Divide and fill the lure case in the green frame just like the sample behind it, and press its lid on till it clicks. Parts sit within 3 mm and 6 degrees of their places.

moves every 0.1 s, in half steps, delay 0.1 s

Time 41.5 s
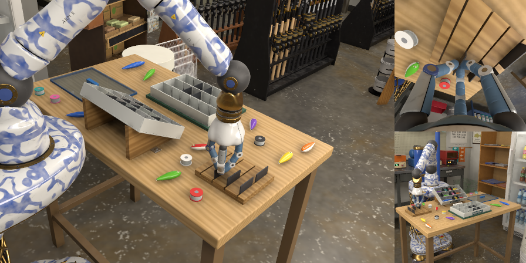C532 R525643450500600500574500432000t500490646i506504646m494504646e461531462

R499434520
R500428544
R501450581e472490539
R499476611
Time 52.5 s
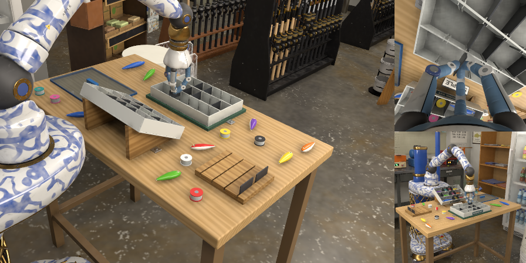C532 R491642549497600504572505431000t500491647i506505646m494505646e437541502

R500510498
hold
hold
R500500500t500509496i490493494m509494494
R500502500t500503498i497498498m503498498
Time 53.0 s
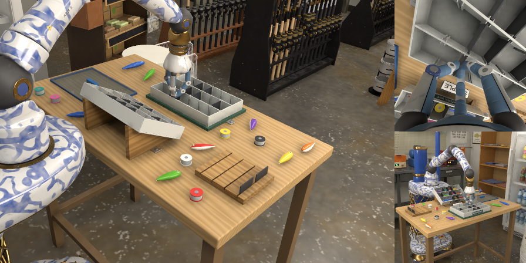C532 R491644549498600504572505431000t500491647i506505646m494505646e437541502

Rt500499500i501500500m499500500
R500498500t500499500i501500500m499500500
R500494500t500499500i501501500m498501500
R500488500t500498500i502501500
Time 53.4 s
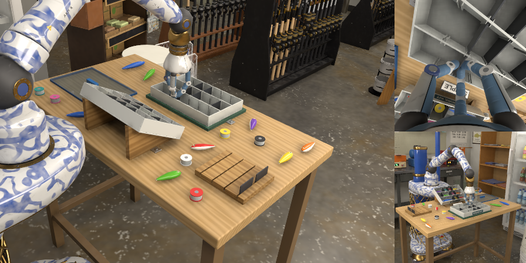C532 R491644549498600504572505431004t500489647i507506647m492506647e437541502

R502468498t500495499i506503499m495503499
R505448493t500490499i510504500m491504500
R521446463t500492499
R540458431t500496500
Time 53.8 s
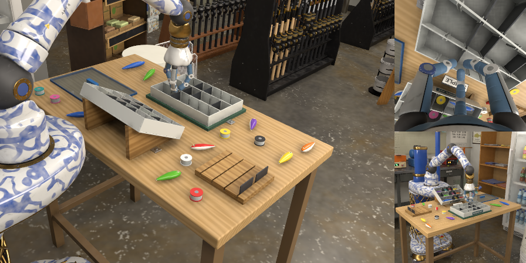C532 R495634544498600504572504431023t500480646i516510646m484510646e437537499

R555476409
R560490399498500500500
R563498396m499500500
R563500394498498500500
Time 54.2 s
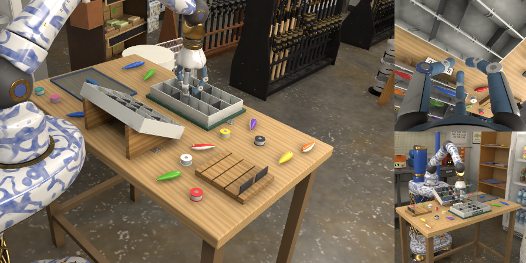C532 R505632525498600504572504431024t500480646i518510647m483510647e442532490

R563500394498498498500
R563500394
R563500396496500497500
R563500396e536510471
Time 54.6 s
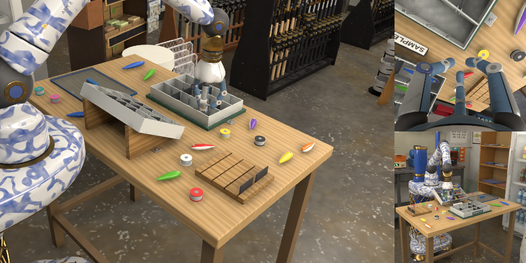C532 R521632500499600502573502432025t500480646i518510647m482510647e450531481

R561500395498498500500
R561498393498498500500
R563498394
R563500396498500498500
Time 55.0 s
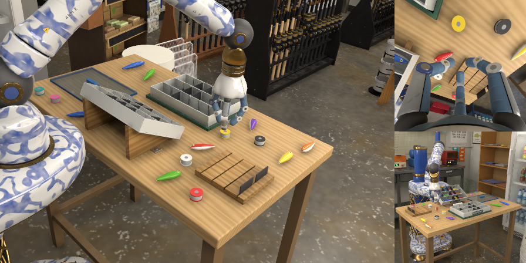C532 R532632480498600502574502432025t500480646i518510647m482510647e459535473

R563500396498500498500
R561500395498498498500
R558500403498498498500
R550500416
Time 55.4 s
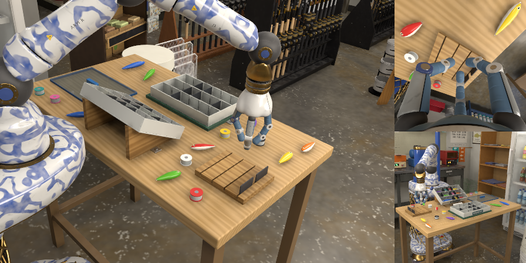C532 R545632458499600501574501433025t500480646i518510647m482510647e469541463

R536504440
R521508463498500498500
R510508483
R503502494
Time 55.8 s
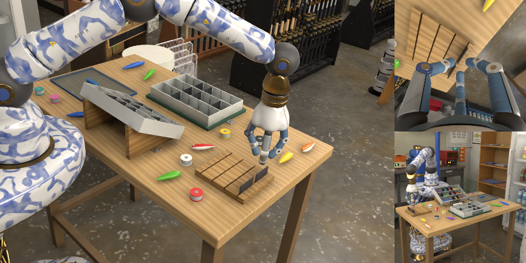C532 R550633449500600500574500433025t500480646i518510647m482510647e473545458

hold
hold
R502522500t500503500i498498500m502499500
R504542499500502500500t500505500i496497500m504498500
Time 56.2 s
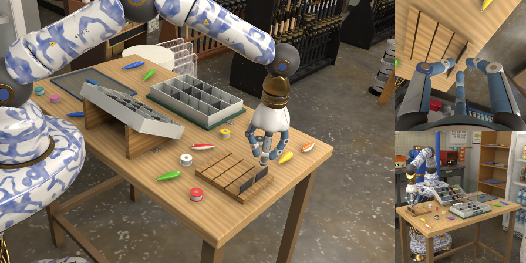C532 R550636448500600500574500433022t500481646i517509647m483510647e474546458

R504548499t500505500i496498500
R502538500t500505500i495498500m504497500
R500530502t500505500i495498500m504497500
R500520502t500505500i495497500m504497500
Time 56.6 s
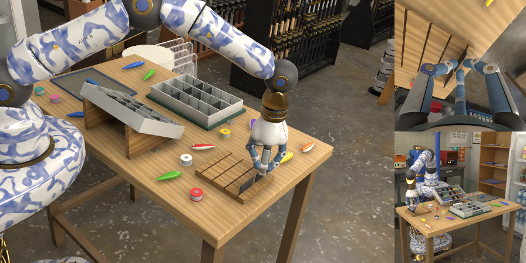C532 R551644448500600500574500432012t500487647i512507647m487507647e476550458

R500510500t500505500i495497500m505498500
Rt500505500i495497500m505498500
Rt500499500i499499500m505497500
Ri500499499m505496499
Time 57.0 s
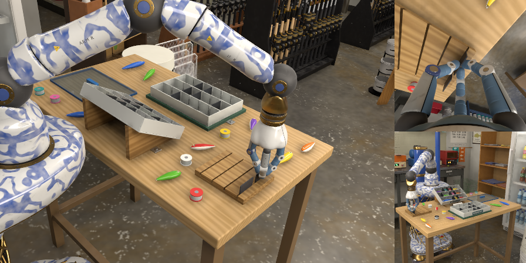C532 R551645448500600500574500432004t500489647i508506648m492505648e476550459

Rt500505498i495496497m504497497
R500496500t500510496i490493494m508495494
R500478500t500514494i485491491m512492491
R500458502m513491491
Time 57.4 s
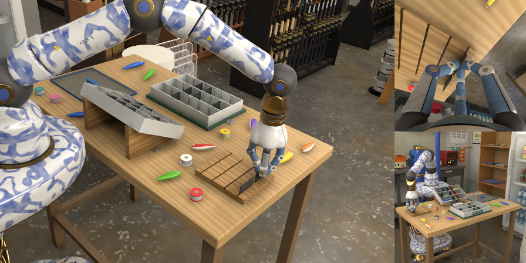C532 R551642448500600500574500432000t500491647i506505646m494505646e476550458

R492438513t500512494
R482428530
R465446562
R451472590
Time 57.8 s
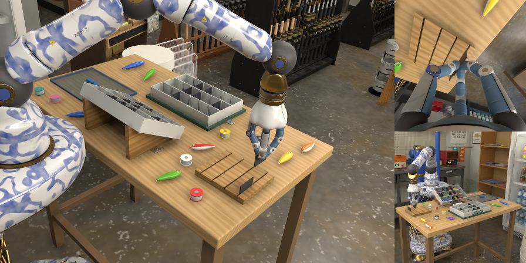C532 R547631455501600500574500432000t500491647i506505646m494505646e470541462

R443490605
R439496607
R439500605500502502500
R441500605
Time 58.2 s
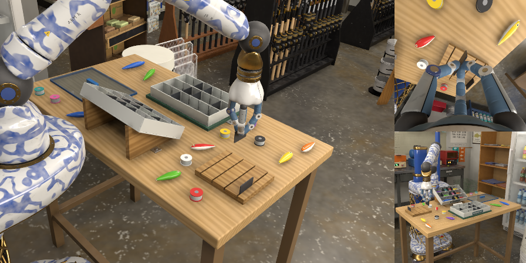C532 R535629478501600500573499432000t500491647i506505646m494505646e460534472

R441500607
R441498607
R439500605
R441500605e460500545
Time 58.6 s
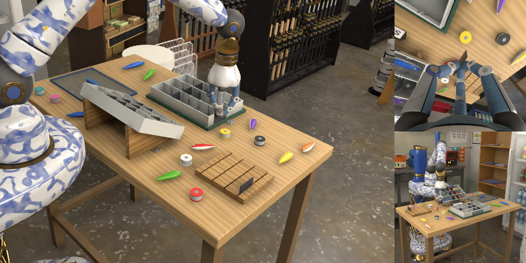C532 R522629500500600499573499432000t500491647i506505646m494505646e451532482

R441500607e461504545
R441500607e464506541
R441498603502502500500e466508540
R441500603
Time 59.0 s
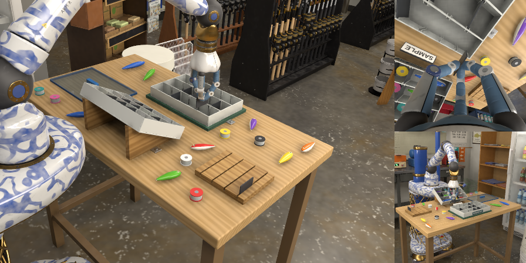C532 R508629526500600500572500431000t500491647i506505646m494505646e443533491

R446502596
R454506583
R468516554
R484526528
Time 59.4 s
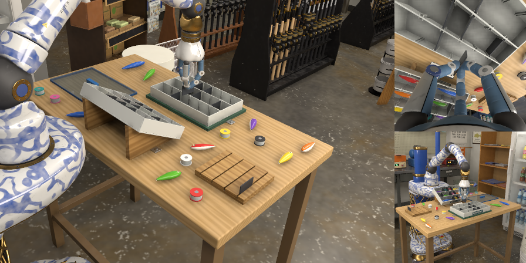C532 R500631540501600500572499431000t500491647i506505646m494505646e438537498

R495520509
hold
hold
hold
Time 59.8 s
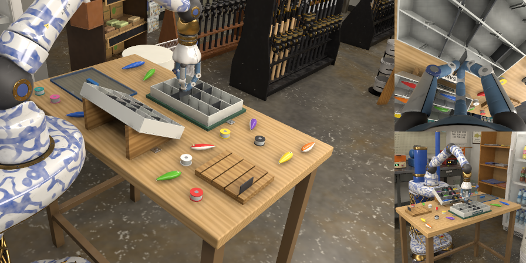C532 R499634541500600500572500431000t500491647i506505646m494505646e438538499

R500500498505500505500
R501504496509500507500
R503508496507500505500
R500512500
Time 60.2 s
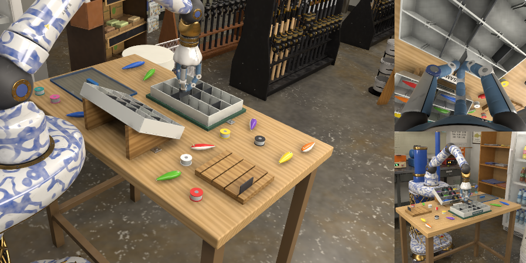C532 R500635541497600505572505431000t500491647i506505646m494505646e440537497

R498520500
R500524498
R500528500
R500530500
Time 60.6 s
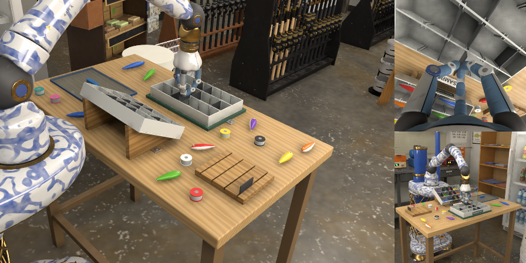C532 R499640541497600505572506431000t500491647i506505646m494505646e441539498

R500526500
R500518500
R500508500
R500504500
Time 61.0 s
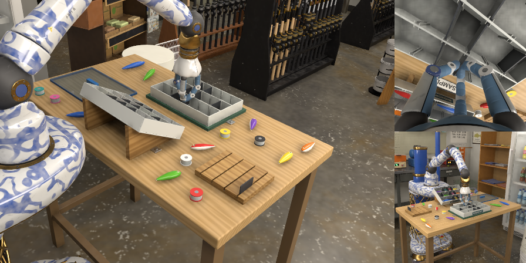C532 R499644541497600505572506431000t500491647i506505646m494505646e442541499

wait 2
Rm512492492
R500500500t500506496i493494495m507495495
Rt500496498i503501498m496501498
Rt500489499i511505500m489505500
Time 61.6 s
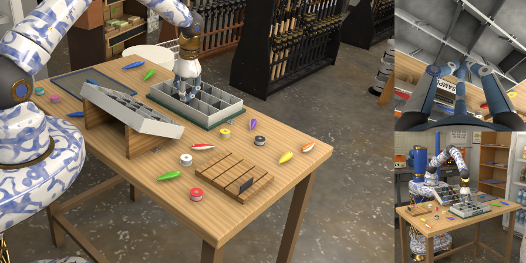C532 R499644541497600505572506431002t500490646i506505646m493505646e442541499

R500496500t500489500i512506501m489505501
R500488500t500492501
R500466498t500497501i504502501m494503502
R504444488
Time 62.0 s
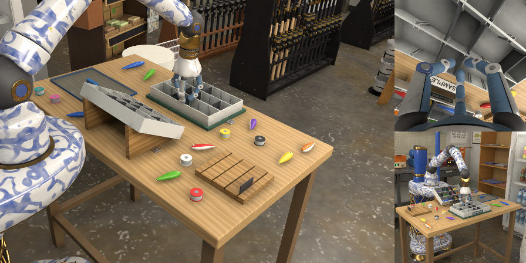C532 R499642541497600505572506431024t500479646i517510647m484509646e441540498

R518444454m499501500
R534458414498500500500
R544478389
R547492381498498498500
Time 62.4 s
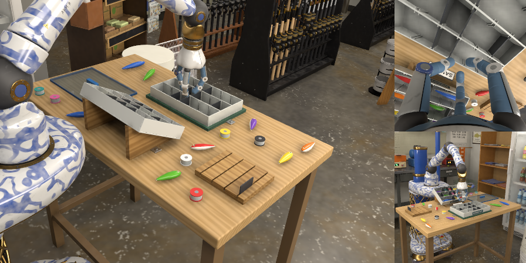C532 R505632526497600505572505431026t500479647i518510647m482511647e442532490

R547500377
R549500378
R549500378496500499500
R549500378
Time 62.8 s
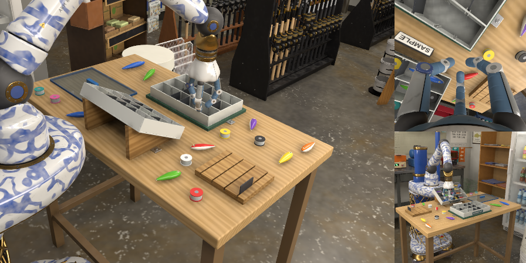C532 R516632499498600504573504432026t500479647i518510647m482511647e448529480

R547500377496498497500
R547500377
R547500377
R549500378496500499500
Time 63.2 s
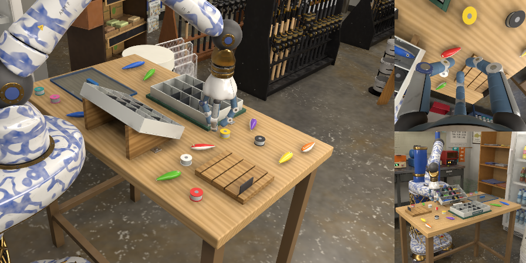C532 R526632473499600502574502432026t500479647i518510647m482511647e455529470

R549500378
R547498381496498497500
R544498387
R538500400
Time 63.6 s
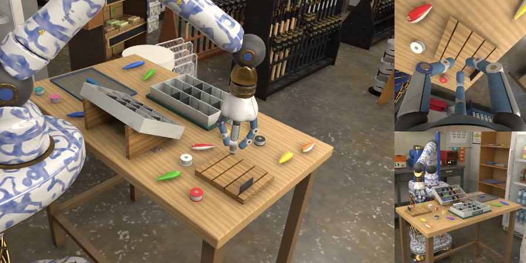C532 R534632451499600500574501433026t500479647i518510647m482511647e464533460

R528506425
R519508452
R509506479
hold
